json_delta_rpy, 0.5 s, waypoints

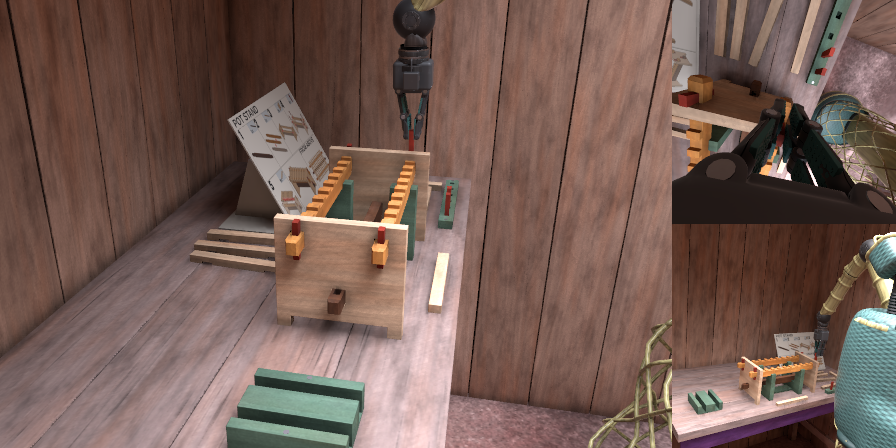R 661 -322 246, -4 1 -100, -100 6 4, 9. Base. Camera 611 1066 621, 14 -91 -40, -99 -16 0

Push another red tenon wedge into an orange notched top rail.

{"arm": {"position": {"x": -4.0, "y": 0.3, "z": -6.7}, "rotation": {"roll": -0.6, "pitch": -2.4, "yaw": 0.0}, "grip": 0.00}}
